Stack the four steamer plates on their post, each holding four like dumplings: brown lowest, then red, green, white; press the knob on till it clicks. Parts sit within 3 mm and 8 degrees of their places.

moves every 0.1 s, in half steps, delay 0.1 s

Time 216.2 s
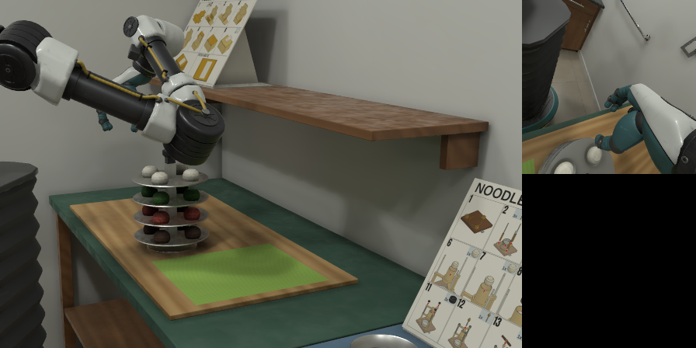C512 R425553636499600500405500533053t515513624i524580625m506581625r490540566l479539560e471545567

done
